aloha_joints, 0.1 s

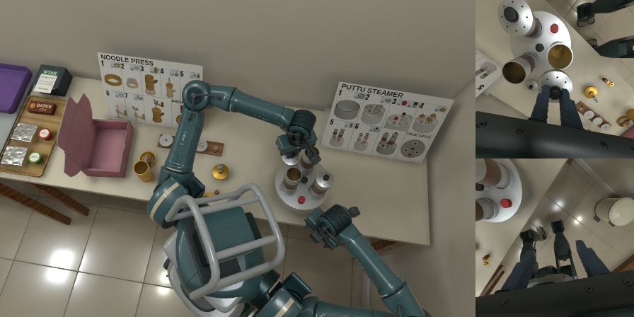R joints 128 51 -94 131 -55 93 -94, 281 -162 300, -1 1 -100, -9 -100 -1, 67. L joints 125 24 -100 95 -58 93 131, 415 65 333, 0 0 -100, -88 47 0, 17. Torso joints 398. Base. Camera -25 -127 1395, 27 27 -93, 70 -71 0
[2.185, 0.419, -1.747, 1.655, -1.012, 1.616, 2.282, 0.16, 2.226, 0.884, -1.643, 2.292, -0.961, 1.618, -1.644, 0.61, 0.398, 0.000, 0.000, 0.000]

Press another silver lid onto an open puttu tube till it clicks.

[2.198, 0.321, -1.702, 1.642, -0.980, 1.611, 2.300, 0.00, 2.226, 0.884, -1.643, 2.291, -0.961, 1.618, -1.645, 0.61, 0.398, 0.000, 0.000, 0.000]
